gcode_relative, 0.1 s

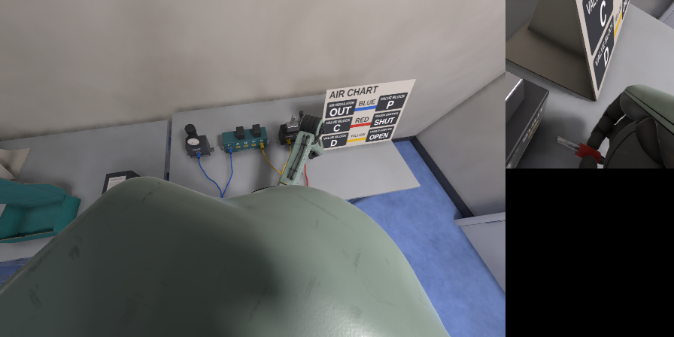R 594 86 883, -12 32 -94, 56 -76 -33, 2, tips 23 40 129, 24 69 131, 8 54 75, -13 52 67. Base. Camera 81 35 1617, 36 25 -90, 57 -82 0

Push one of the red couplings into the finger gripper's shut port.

G91 G1 X0.0 Y0.0 Z0.0 A0.0 B0.0 C0.0 S0.0
